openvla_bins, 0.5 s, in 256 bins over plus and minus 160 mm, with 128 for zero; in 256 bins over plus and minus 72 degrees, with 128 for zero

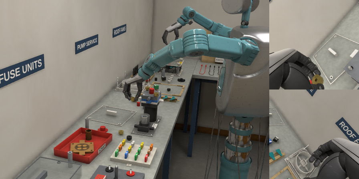R 234 -304 2048, -4 95 32, -100 -4 -2, 36, tips 14 21 124, 24 72 125, 6 73 125. L -7 41 1569, -3 95 32, 91 16 -38, 17, tips 15 -31 124, 23 -63 125, 6 -62 125. Base. Camera 699, 4 -95 -32

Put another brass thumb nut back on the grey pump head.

128 128 128 128 128 128 96 128 128 128 128 128 128 128 128 128 179 73 153 131 72 110 5 128 128 128 128 128 128 128 128 128 128 128 128
